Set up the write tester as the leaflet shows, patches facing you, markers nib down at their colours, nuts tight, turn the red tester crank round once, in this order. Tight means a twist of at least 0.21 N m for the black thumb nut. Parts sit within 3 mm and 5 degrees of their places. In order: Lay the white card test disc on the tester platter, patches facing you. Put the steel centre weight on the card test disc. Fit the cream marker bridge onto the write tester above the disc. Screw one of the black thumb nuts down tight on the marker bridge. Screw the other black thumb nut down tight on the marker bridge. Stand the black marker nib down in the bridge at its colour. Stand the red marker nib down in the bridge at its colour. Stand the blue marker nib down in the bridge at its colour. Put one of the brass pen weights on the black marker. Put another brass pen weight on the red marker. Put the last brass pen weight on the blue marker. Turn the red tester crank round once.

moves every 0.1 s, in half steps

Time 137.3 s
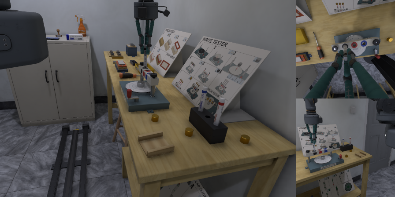C524 R501533462504600504575500433015e461438416

R508544512489500506500
R505554505
R500538500
R498518500
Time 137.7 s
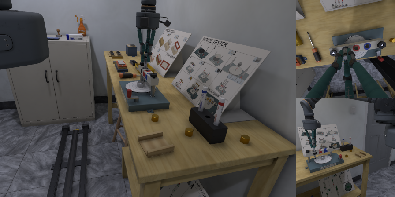C524 R501542463502600501575499434015e466446420

R500506500500500500500
hold
hold
R500502500
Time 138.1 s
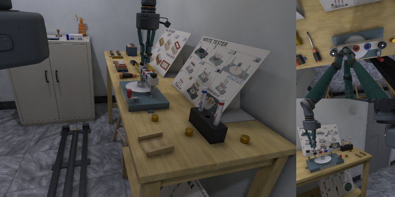C524 R502543463501600500575499434015e466447420

hold
hold
R500502500500500500512
hold
hold
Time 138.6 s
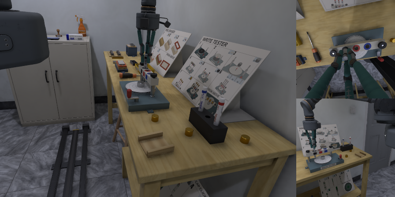C524 R502543463501600500575499434020e466447420

hold
hold
hold
R500474500
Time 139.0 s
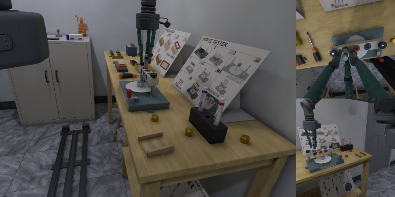C524 R501543463501600500575499433027e466447420

R500430500
R510414481500494500504
R530436449500480502500
R547466423500472502500
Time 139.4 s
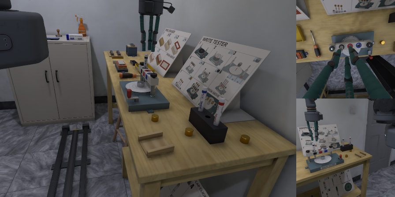C524 R506528456501600501581499441031e466437415

R555488413500470502500
R555498413500470500500e529482455
R553500414498472500500e527488456
R551500412498472500500
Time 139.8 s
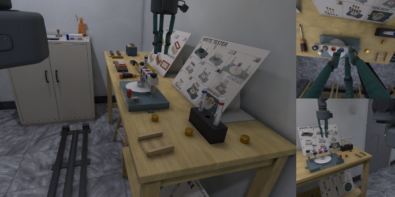C524 R518527436501600501592499461031e472431404

R555500413500470500500
R557502411500470502500
R555502411498470502500
R553500414498472500500
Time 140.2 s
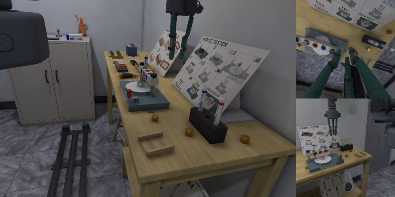C524 R530527416500600500598500482031e480429394

R553500414500472500500
R553500412500470500500
R555500413500470500500
R553502412500470500500
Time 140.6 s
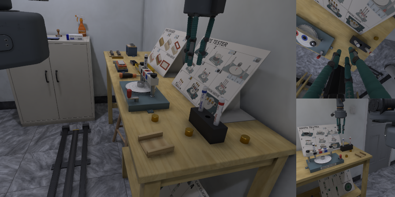C524 R542527397500600501600500505031e489427384

R553504414500470500500
R553514414500470500500
R552526416500470500500
R551542422500470498500
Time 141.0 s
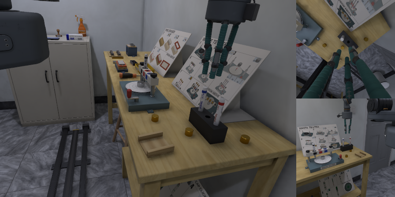C524 R553531378500600501596500528031e500430373

R546554429500468498500
R532546447500476500500
R515522476
R503504496498498498500
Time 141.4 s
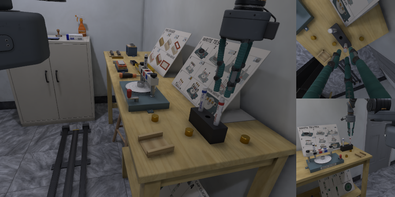C524 R559539369499600501591500541031e508436366

hold
hold
hold
R500526498
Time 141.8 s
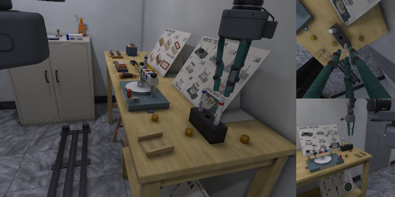C524 R559540369500600500591500541031e508436367

R500550498e508536501
R500560500
R500554500
R500536498
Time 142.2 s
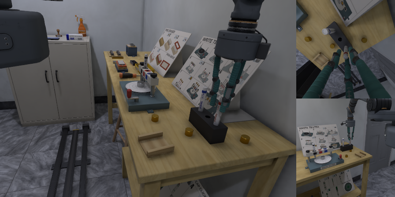C524 R559552369500600500591500541031e510444367

R502514498
hold
R500500502
R500500502500500500480
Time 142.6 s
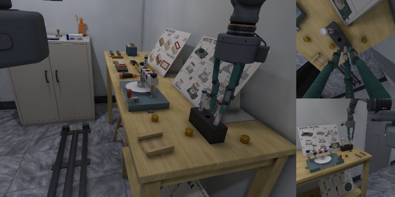C524 R559553369500600500591500541031e511445367

R500500500
hold
hold
hold
hold
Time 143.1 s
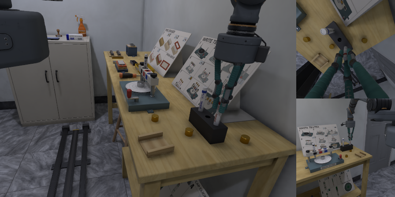C524 R559553369500600500591500541015e511445367

R500496500500500500495
R500472500500500500504
R500448500
R498438500
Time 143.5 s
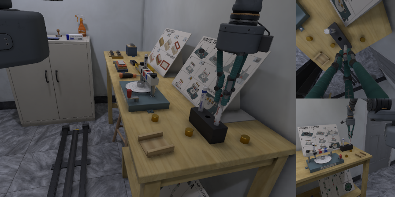C524 R559545369501600500591499541015e509441367

R496436501
R489426516
R480416533
R469414545500498502500
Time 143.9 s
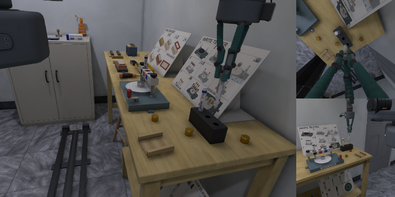C524 R556528373501600500591499541015e503430369

R464422552
R457442565
R449464576
R446484581500498500500
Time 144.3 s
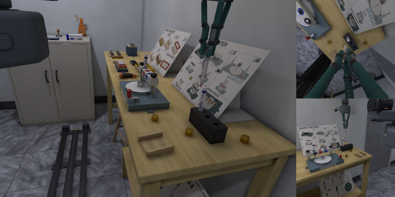C524 R546516388500600500591500542015e493422376

R443496585
R443500585
R445500585
R445500585
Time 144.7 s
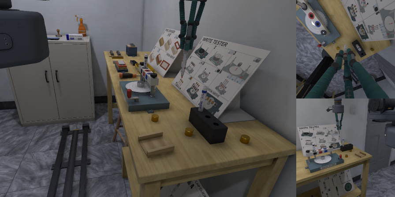C524 R534516407501600500591499542015e483421386

R443500585500498502500
R445500585
R445500585e460512541
R443500585
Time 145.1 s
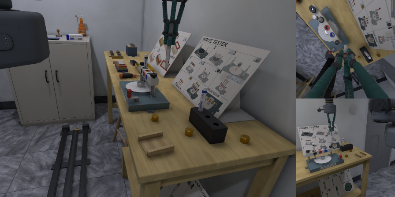C524 R521516426500600500590500543015e475422395

R443500585
R445500585500498500500
R448504584
R451524576
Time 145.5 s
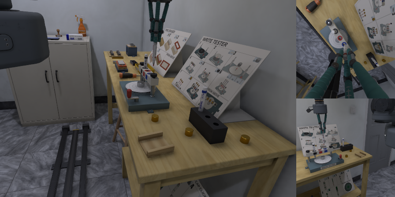C524 R509517445500600499590500544015e469425405

R457544565
R475534538502498498500
R493510513
hold
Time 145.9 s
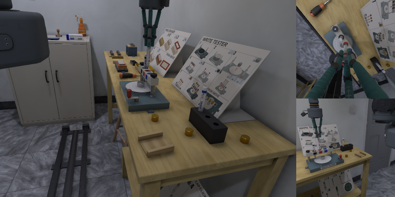C524 R504523452500600500590500545015e466429411

R503498496
hold
hold
hold
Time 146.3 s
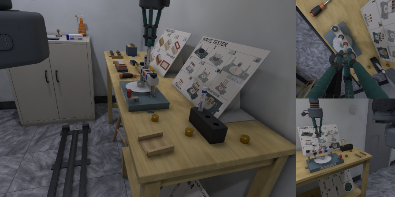C524 R505523452500600500590500545015e466429411

hold
hold
R493518505497500493500
R488534508492500486500
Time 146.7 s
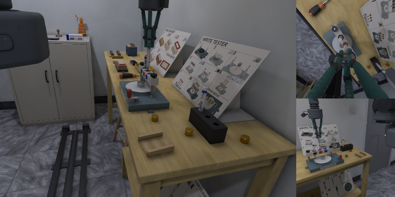C524 R504525452503600499590498544015e465430412

R491534506494500489500
R498524502
R505516497
R503514496
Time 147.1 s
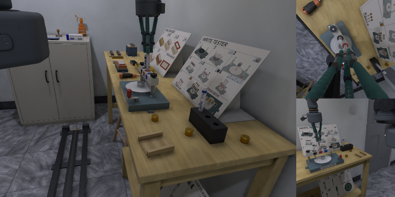C524 R503530453506600497590495544015e463433414

R500510500
R498504502
R495502503
R493502503
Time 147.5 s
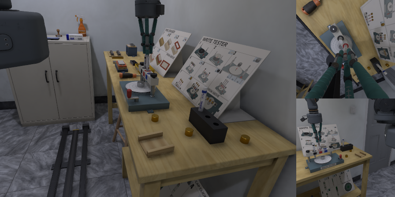C524 R503531453507600497589495544015e463433414

R493502505500500500500
R493500503
R498502502
R504506499
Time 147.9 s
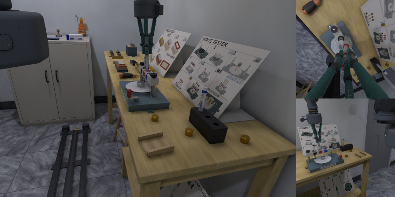C524 R502532453507600497589495544015e462433415

hold
hold
hold
R500500498
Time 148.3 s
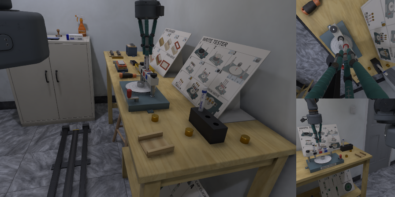C524 R503532453507600497589495544015e463434415

hold
R507510497503500507500
R511522494508500514500
R511542496
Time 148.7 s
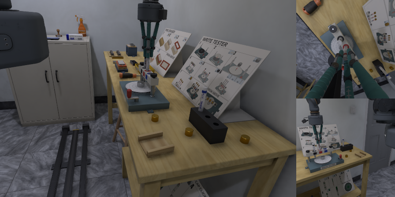C524 R504536452501600500590499544015e466435414

R507552497503500505500
R500540500
R498520502
hold
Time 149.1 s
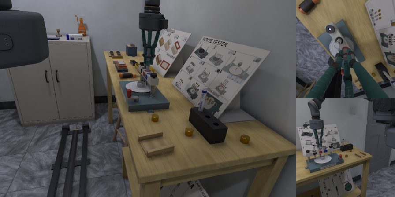C524 R504543452500600501590500544015e469439415

R500502500
hold
hold
R500502500500500500512
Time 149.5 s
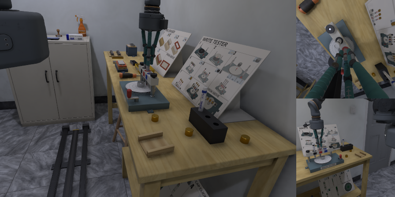C524 R505543452500600501590500544015e469440415

hold
hold
hold
hold
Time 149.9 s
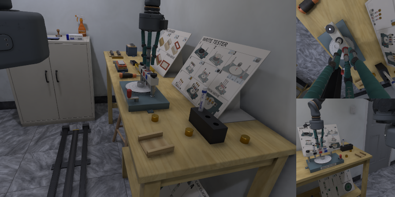C524 R504543452500600501590500544027e469440415

hold
R500474500
R500428500
R514414482500500500504
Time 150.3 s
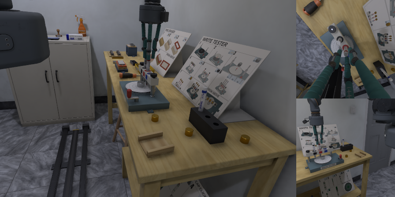C524 R505533452500600501590499544027e468435413

R535436452
R556468427
R566490419500502502500
R566498417
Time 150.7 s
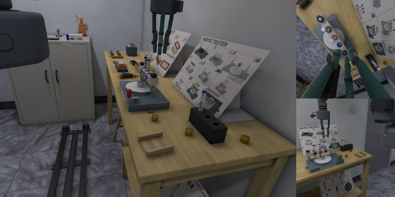C524 R517527436500600501590500544031e473428404

R564500416
R567500415498502500500e539500456
R566500417e538504458
R566502417
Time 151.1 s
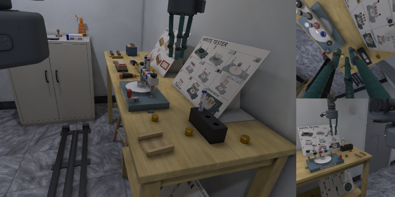C524 R532527417500600501590500543031e482428394

R564504418
R564514416500502500500
R564526420
R561542426
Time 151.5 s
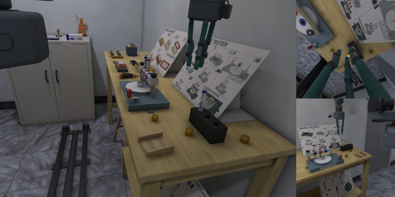C524 R546531399499600501591500542031e494430385

R556556431
R540548450500502498500
R519522477
hold
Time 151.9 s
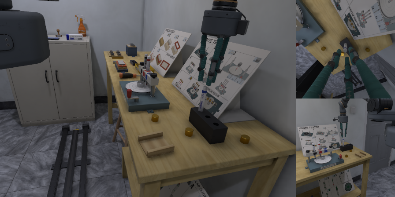C524 R553539390500600501591500541031e502436379

hold
R498500502
R500514500
R500538500
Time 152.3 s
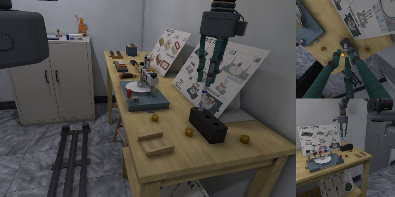C524 R553541390500600501591500541031e502437379

R500554500
R500558500
R500546500
R500524500
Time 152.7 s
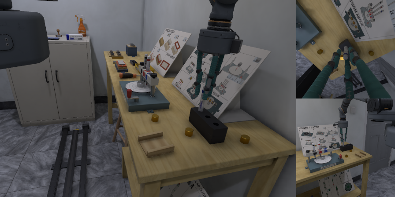C524 R553552391500600501591500541031e505444380

R500508500
hold
hold
hold
R500500500500500500480
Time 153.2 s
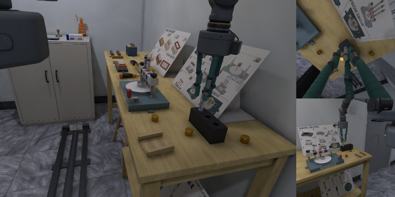C524 R553553391500600501591500541031e505444380

hold
hold
hold
hold
hold
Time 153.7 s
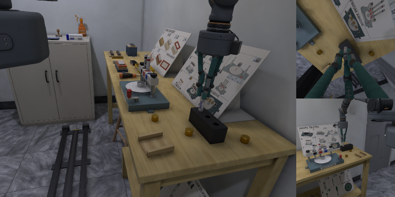C524 R553553391500600501591500541015e505444380

R500484500500500500495
R498458500500500500504
R498442498
R498436498
